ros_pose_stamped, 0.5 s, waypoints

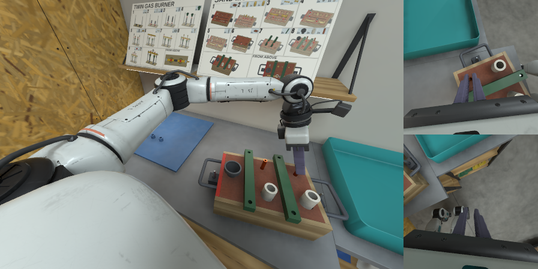R 330 -300 198, 0 1 -100, -26 -97 -1, 20. L 544 29 131, 11 -40 -91, -97 -26 0, 11. Base. Head 45 38. Camera 131 61 477, 56 55 -61, 70 -71 0
right_pose: {position: {x: 0.3296, y: -0.2998, z: 0.1984}, orientation: {x: -0.991, y: 0.131, z: 0.000, w: 0.003}}
right_gripper: {position: 0.0199}
left_pose: {position: {x: 0.5443, y: 0.0288, z: 0.1308}, orientation: {x: 0.776, y: -0.594, z: 0.167, w: 0.128}}
left_gripper: {position: 0.0109}
base: {forward: 0.0000, left: 0.0000, turn_left: 0.000}
head: {pan: 0.779, tilt: 0.660}

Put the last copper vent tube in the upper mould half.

right_pose: {position: {x: 0.3298, y: -0.3002, z: 0.1982}, orientation: {x: -0.991, y: 0.131, z: 0.000, w: 0.003}}
left_pose: {position: {x: 0.5443, y: 0.0288, z: 0.1308}, orientation: {x: 0.777, y: -0.593, z: 0.166, w: 0.128}}
left_gripper: {position: 0.0259}
